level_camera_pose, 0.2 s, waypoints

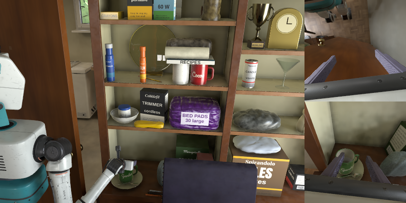R -137 855 1204, 16 50 85, 98 1 -19, 70. L -830 409 1296, 0 100 0, -99 0 12, 128. Camera 1047, 0 37 93, 100 0 0
R466714551516550585598501481070 L292602574500600500401500512128

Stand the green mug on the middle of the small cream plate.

R464708543516550585598501481070
